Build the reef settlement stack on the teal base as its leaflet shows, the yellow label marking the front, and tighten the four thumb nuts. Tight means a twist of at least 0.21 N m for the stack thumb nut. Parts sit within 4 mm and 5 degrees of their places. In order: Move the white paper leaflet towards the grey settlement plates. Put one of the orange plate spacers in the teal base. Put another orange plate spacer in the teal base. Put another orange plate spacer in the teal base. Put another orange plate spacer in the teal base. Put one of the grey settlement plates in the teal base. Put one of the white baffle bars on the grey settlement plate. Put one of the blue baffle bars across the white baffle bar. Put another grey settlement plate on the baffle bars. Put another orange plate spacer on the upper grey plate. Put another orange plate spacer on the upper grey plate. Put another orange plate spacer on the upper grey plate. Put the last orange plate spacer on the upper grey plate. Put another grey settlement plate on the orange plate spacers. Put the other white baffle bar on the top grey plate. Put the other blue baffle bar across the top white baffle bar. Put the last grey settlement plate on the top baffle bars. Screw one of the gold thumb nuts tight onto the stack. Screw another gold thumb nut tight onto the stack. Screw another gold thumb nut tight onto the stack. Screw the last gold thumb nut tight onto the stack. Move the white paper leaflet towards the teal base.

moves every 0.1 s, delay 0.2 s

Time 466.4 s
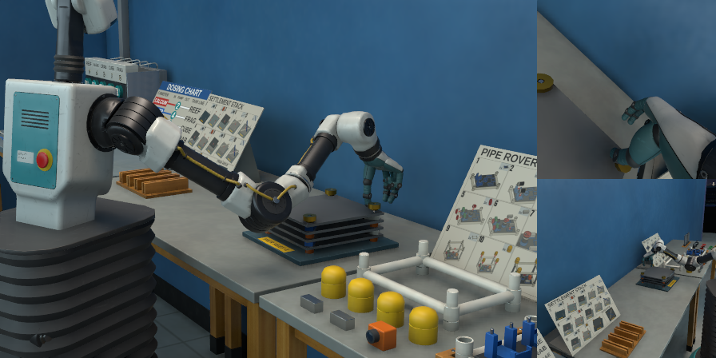C513 R567627743500600500576500565051t519513625i524579626m506579625r490540566l479540559e493615682

R501497479t497500500
R492498480t498495501
R484498486t500493501
R479499495t501492501
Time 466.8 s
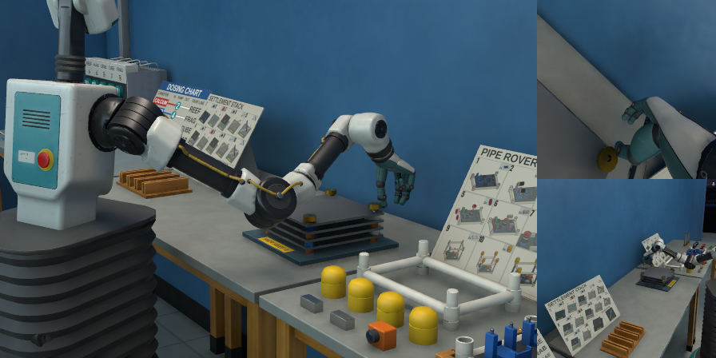C513 R572627736501600500576500565040t515523623i524579626m506579625r490540566l478539559e496613675

R478499505t502491501
R482498515t505493501
R490498521t507497500
R501498522t508502500
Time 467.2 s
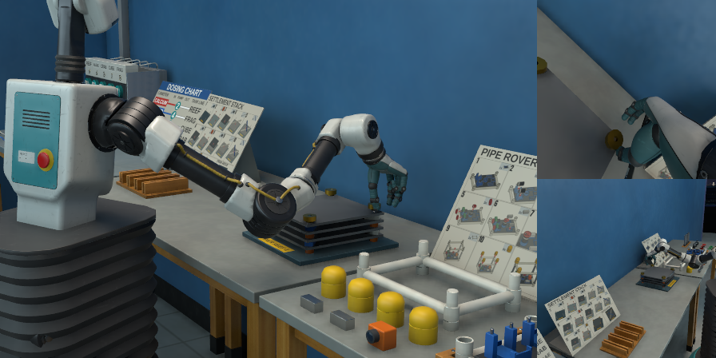C513 R565627734501600500576500565051t510512624i524579626m506579625r490540566l478539559e494615670

R510498519t507506500
R517498510t504510500
R520498500t500510500
R517498489500500500500t496507500
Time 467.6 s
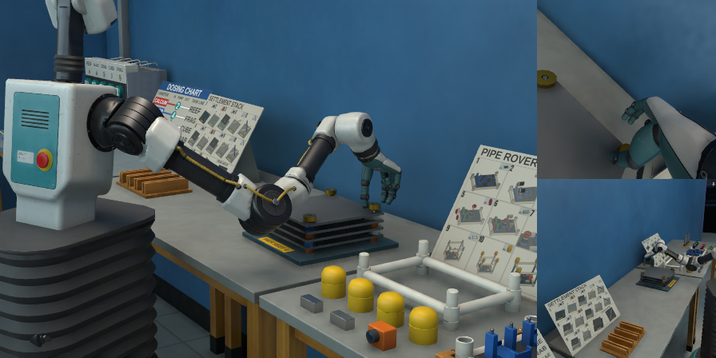C513 R566627743500600500576500565054t520509625i524579626m506579625r490540566l478539559e493615682

R512497482t494504500
R502498478t492500500
R492499478t492496500
R483499485t493493500
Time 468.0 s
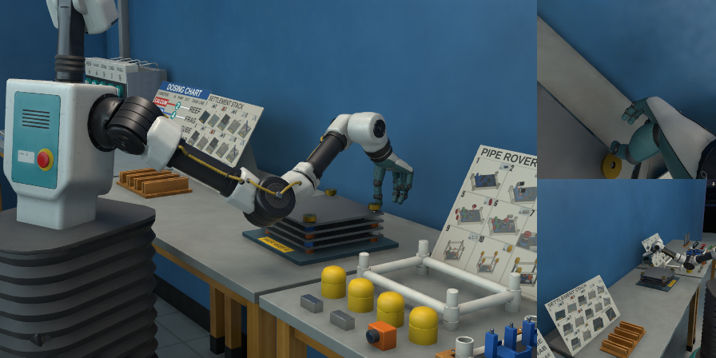C513 R573627739500600500576500565042t520522624i524579626m506579625r490540566l478539559e496612679

R478499494t496490500
R478498506t499492500
R482498514t503493501
R491498520t506496501
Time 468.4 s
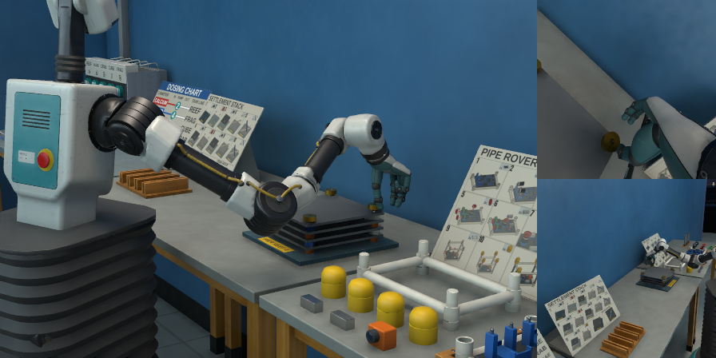C513 R567627733500600500576500565046t509518623i524579626m506579625r490540566l478539559e495614669

R500498522t508501501
R510498519t509506501
R517498512t506512501
R520498500t502514500
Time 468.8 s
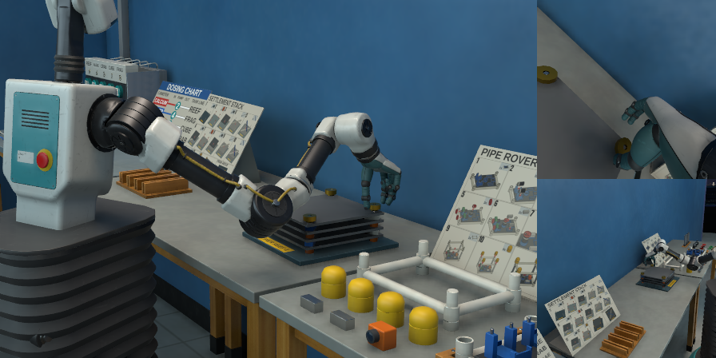C513 R564627741500600500576500565060t514503624i524579626m506579625r490540566l478539559e493616680

R519498489t497513499
R512498480t494508499
R503498477t493502500
R491498480t494498500
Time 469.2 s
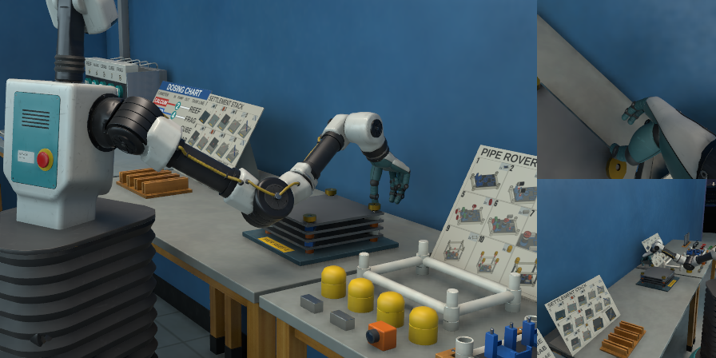C513 R572627741499600500576501565044t520520624i524579626m506579625r490540566l478539559e495612681

R483498486t496495500
R479498496t498493500
R479498504t501491501
R485498506t505491501
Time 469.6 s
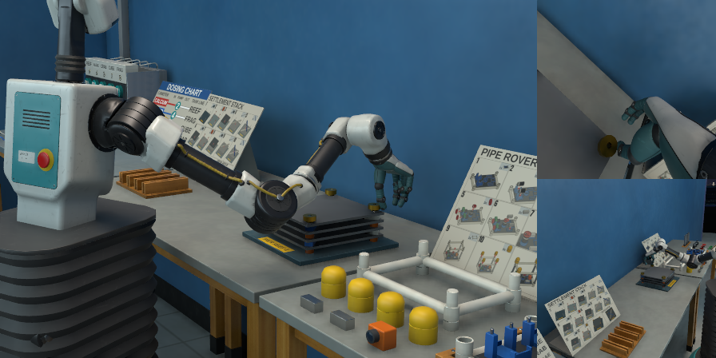C513 R569627733500600500576500565040t511523623i524579626m506579625r490540566l478539559e495613669

Rt508495501
Rt509499501
hold
Rt504503500
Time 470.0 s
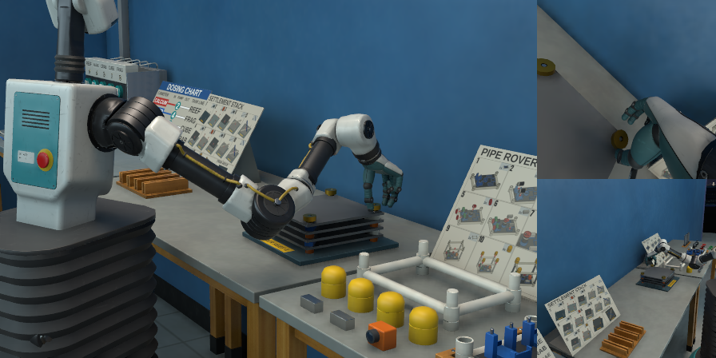C513 R564627735500600500576500565052t512512624i524579626m506579625r490540566l478539559e494615669

Rt503505500
R498498501
R497498509t502506500
R496498517t501507500
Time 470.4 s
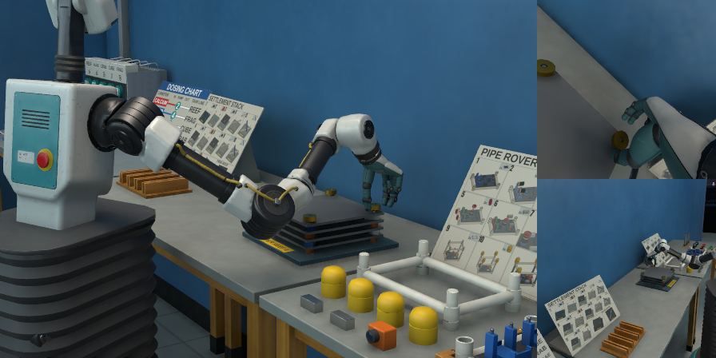C513 R564627735500600500576500565053t516511624i524579626m506579625r490540566l478539559e494615669

R502498521t501509500
R510498518t501511500
R517498509t499511499
R520498500t497509499
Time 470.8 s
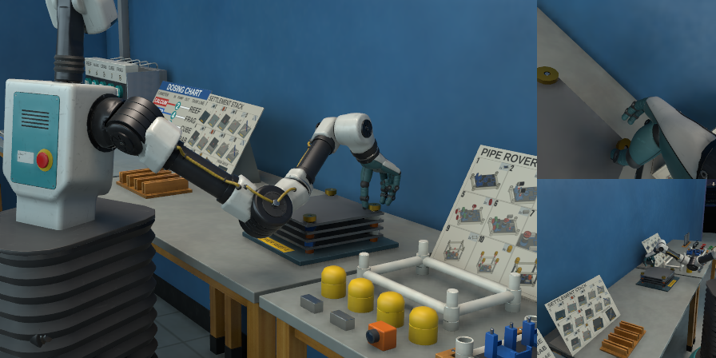C513 R564627741499600500576500565053t519511625i524579626m506579625r490540566l478539559e493616680

R517498489t496503499
R510497483t497499500
R500497480t498495501
R491498481t499495501
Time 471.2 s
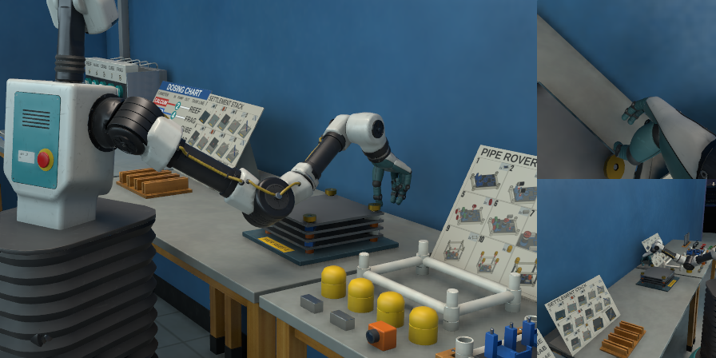C513 R572627740499600500576500565042t516521624i524579626m506579625r490540566l478539559e495612681

R483499487t500494501
R478499495t501492501
R479498506t503493500
R482498514
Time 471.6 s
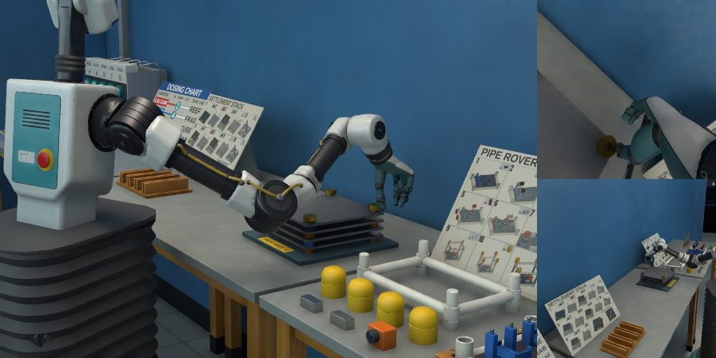C513 R569628734500600500576500565045t511519624i524579626m506579625r490540566l478539559e495613669

R490498521t507498500
R500498522t507503500
R510498518t506507500
R517498511t503510500
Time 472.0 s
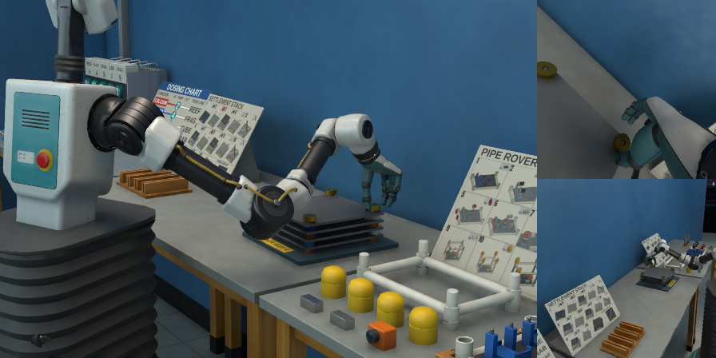C513 R564627739500600500576500565058t514506624i524579626m506579625r490540566l478539559e493616677

R520497500t499511500
R518498490t496510500
R511498482t494505500
R502498479t493501500
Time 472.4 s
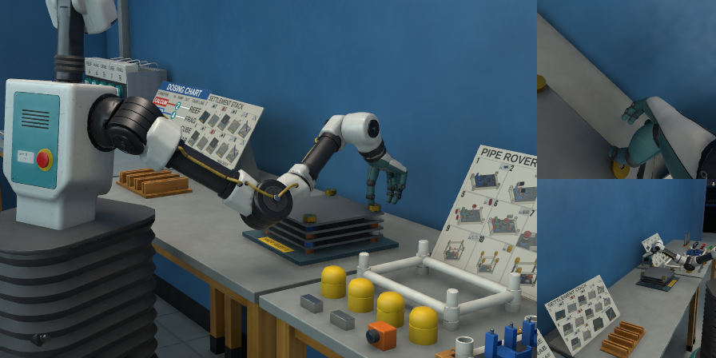C513 R569628743499600500576501565049t522514624i524579626m506579625r490540566l478539559e494614683

R492498480t495497500
R483498485t496494500
R478498495t499493500
R478498505t501493500
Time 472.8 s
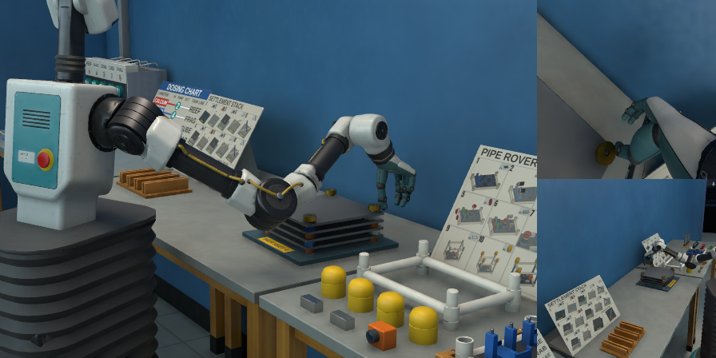C513 R572628735500600500576500565041t514522624i524579626m506579625r490540566l478539559e496613675

R483498515t504494501
R490498521t507497501
R501498522t509502501
R510499519t509508500
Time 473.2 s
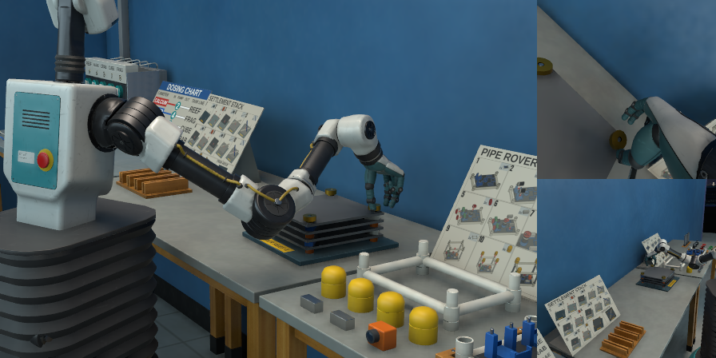C513 R564628736500600500576500565055t508509624i524579626m506579625r490540566l478539559e493616673

R517498511t505512500
R521498501t500513500
R518497490t497510500
R512497481t494506500
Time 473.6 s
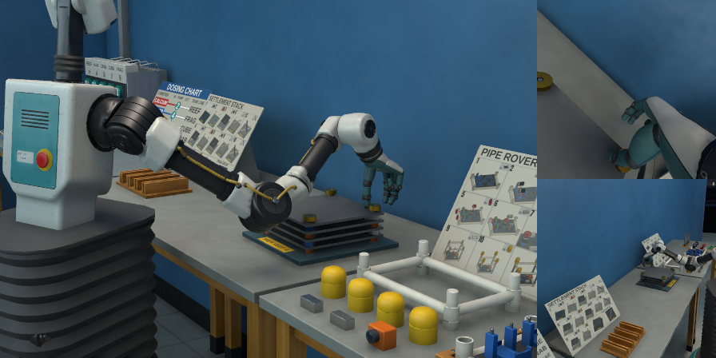C513 R567628743499600500576501565054t521510624i524579626m506579625r490540566l478539559e493615682

R502498478t494501500
R492498480t495498500
R483498487t497496500
R479498495t499494500
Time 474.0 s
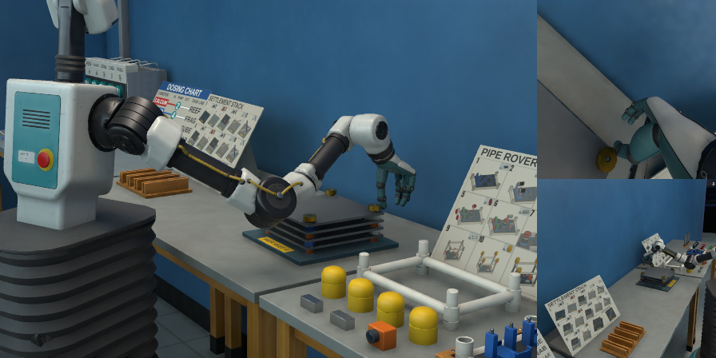C513 R572628736500600500576500565041t515523624i524579626m506579625r490540566l478539559e496613674

R479498505t501492500
R482498514t504492501
R490498522t507495501
R500498524t509501501
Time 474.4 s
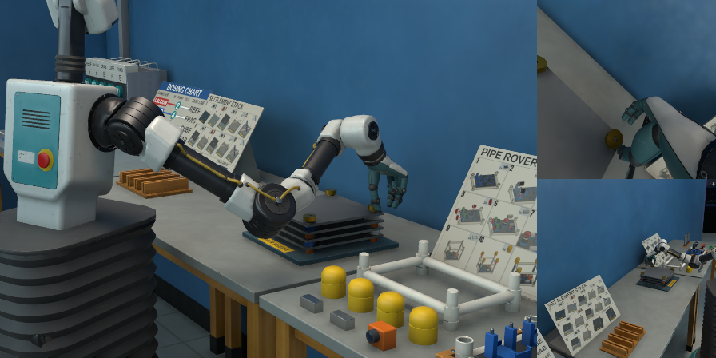C513 R565628734500600500576500565049t508515623i524579626m506579625r490540566l478539559e494615670

R510498520t509507501
R518498512t505511500
R522497500t501511500
R519497489t497508499
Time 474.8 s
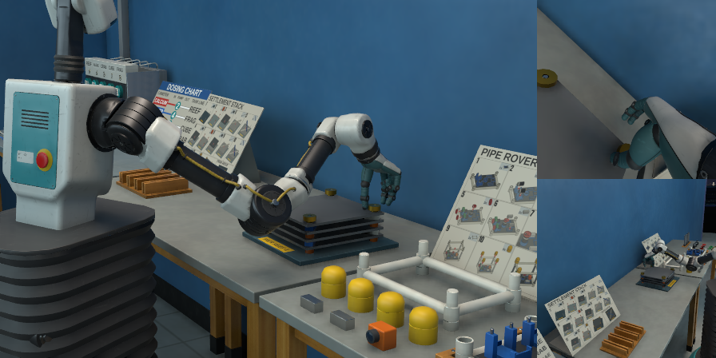C513 R565628742499600500576501565057t518507625i524579626m506579625r490540566l478539559e493616680

R511497481t496504500
R501498478t495501500
R491498481t496498500
R483498486t497496500
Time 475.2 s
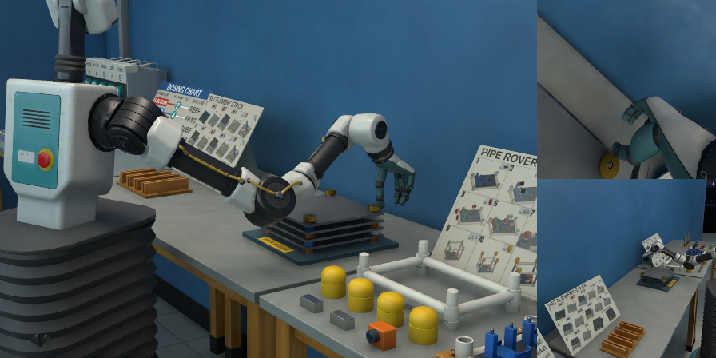C513 R573628738500600500576500565043t518521624i524579626m506579625r490540566l478539559e496612678

R478498496t499495500
R478498504t501494501
R484498506t504495501
Rt507497501
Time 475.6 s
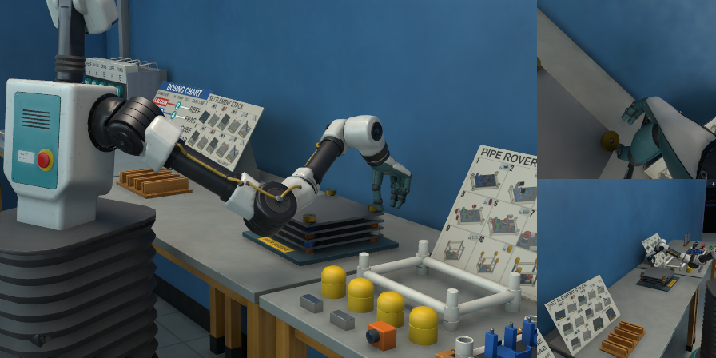C513 R568628733500600500576500565045t511519624i524579626m506579625r490540566l478539559e495614669

Rt507500500
Rt505502500
hold
R496497498t501501500i499494500m500495500
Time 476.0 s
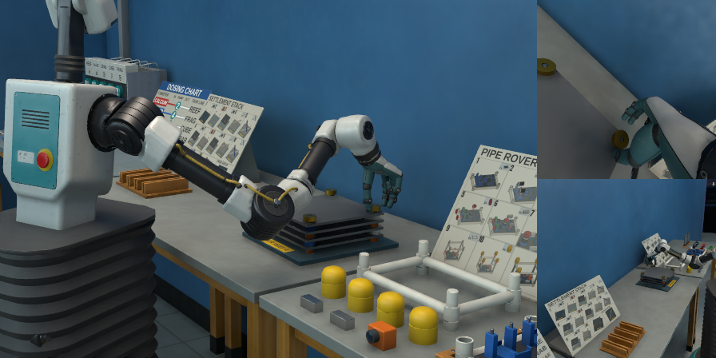C513 R564628735500600500576500565052t515511625i524579626m506579625r490540566l478539559e494615669

R491498494t499501500
R489498493i500493500m500495500
R493498495i500493500m500495500
Ri500493500m500495500
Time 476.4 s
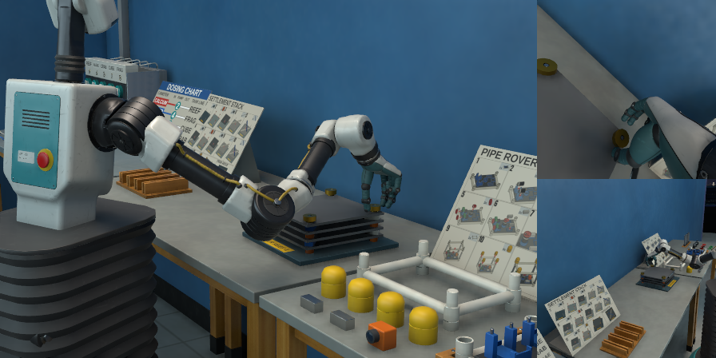C513 R562628733500600500576500565047t516512625i523573626m506574625r490540566l478539559e494614664

Ri500493500m500495500
Ri500493500m500495500
Ri500498499m500495500
Rm500495500
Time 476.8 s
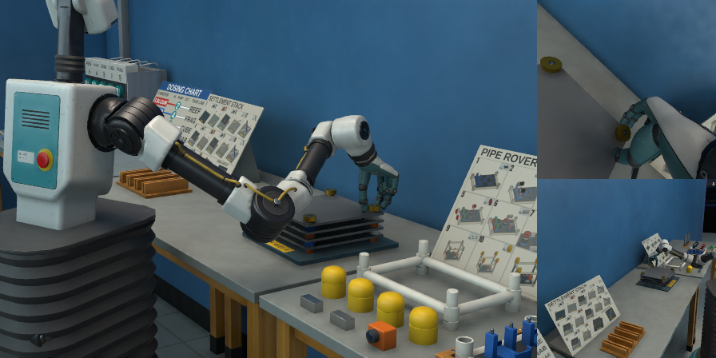C513 R561628733500600500576500565041t515512625i524567626m506569625r490540566l478539559e494614663

Rm500495500
Rt500507499i499494499m500498499
Rt501518498i499489498m500493497r500501498l501501498
R498498499500503500500t502530493i498483495m499488493r500500497
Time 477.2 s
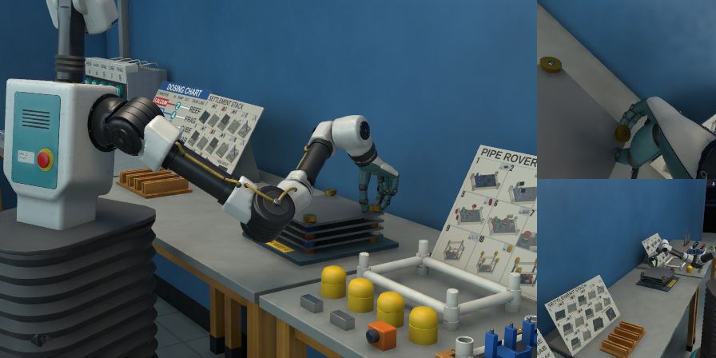C513 R562628733500600500576500565038t515512625i524566625m506565626r490540566l478539559e494614663

R498498499500509500500t503532490i497480493m499484492l501500497
R498498499500515500500t503527491r500500497l501500498
R498498499500520500500t504529490i496478492m499482493r500500497l500500498
R498498499500524500500l500500498
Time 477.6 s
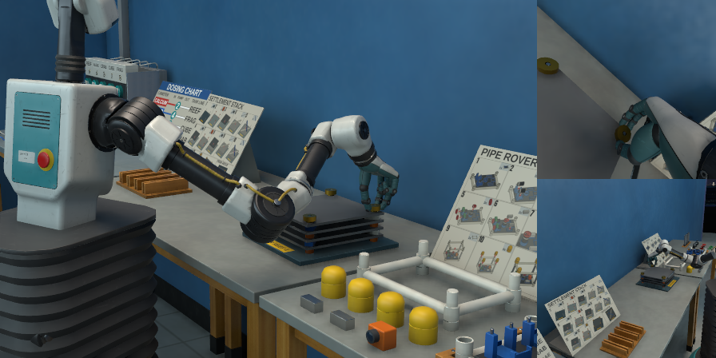C513 R562628733500600500581500559023t514525623i524563625m506563624r490540563l479539557e493616666

R498498498499525500500t506529490r500500497l500500498
R498498498499526500500m500481492l500501498
R498498498499525500500
R498498498499526500500t508530489r500501497l500501498
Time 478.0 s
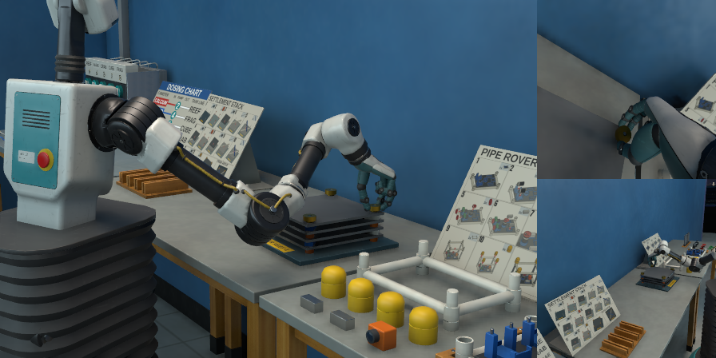C513 R562628733500600501595500531022t512525623i526561626m505563625r490540560l479539554e490621676

R498498498499526500500
R497498499500520500500t511530489m500482491l500501498
R497498500499511500500
R498498499499504500500t512530489r500502499l500501499
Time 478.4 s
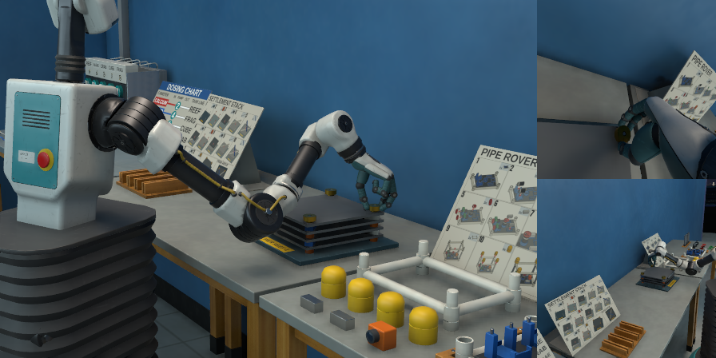C513 R562628733500600501600500497022t510525623i526561626m505562626r490541557l478541552e487622687

hold
hold
R498498499500507500500
R498498499500514500500t512530489i494480492
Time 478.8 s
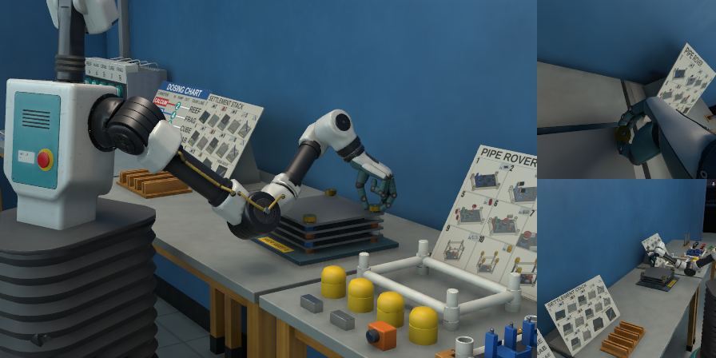C513 R562628733500600500600500491022t512525623i526561626m507563626r490542556l478542551e486622689

R498498500500521500500
R498498499500523500500
R497498499500517500500
Rt513531488m498481490
